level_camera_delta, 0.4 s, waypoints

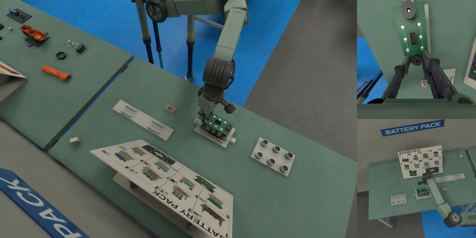R 97 655 342, 0 100 0, -66 0 -75, 30. Base. Camera 757, -2 90 44, 100 3 0

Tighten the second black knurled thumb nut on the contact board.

R499501500500413500485 B500500500
